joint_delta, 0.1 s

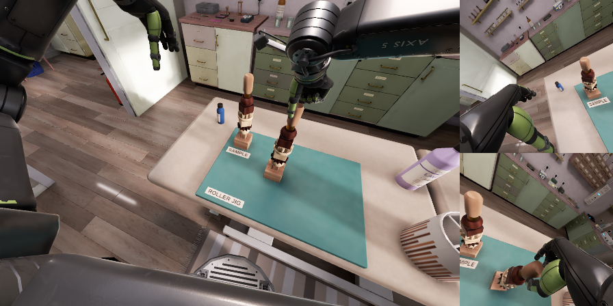R joints 131 21 -119 101 -91 82 -76, 509 -108 349, -1 -1 -100, 85 -53 0, 25, tips 15 19 124, 16 75 125, 7 44 73, -10 41 64, -21 39 58. L joints 103 47 -65 93 74 -98 41, 533 247 457, 0 0 -100, -100 0 0, 96, tips 15 12 123, 21 -106 124, 4 -106 125, -13 -107 122, -28 -104 102. Torso joints 405. Camera 99 13 630, 62 10 -78, 16 -99 0

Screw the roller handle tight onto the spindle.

R482608533561447370248501t499501500i500500500m499500501r500500501l500500500 L500501500500500500500500
